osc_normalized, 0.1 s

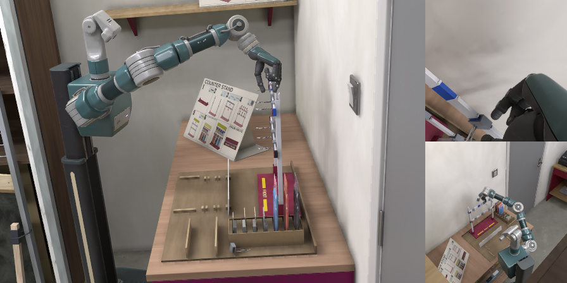R 714 -82 423, 3 -28 -96, 97 22 -4, 12, tips 15 28 124, 15 66 126, 6 44 73, -10 39 64, -22 40 58. Base. Camera 1059 -1730 903, -30 88 -36, 95 29 -8

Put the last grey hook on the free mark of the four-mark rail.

[-0.030, -0.011, 0.097, 0.000, 0.000, 0.000, 0.76, 0.000, 0.000, 0.000, 0.000, 0.000, 0.000, 0.000, 0.000, 0.000, 0.000, 0.007, 0.007, -0.001, -0.002, 0.007, 0.000, 0.000, 0.000]
